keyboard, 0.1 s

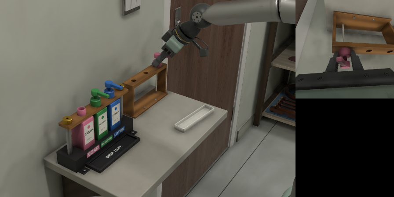R 46 608 1313, -58 79 21, -35 0 -94, 29. Camera 742, 1 50 87, 100 -2 0

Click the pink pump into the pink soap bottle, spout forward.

> r4 x11
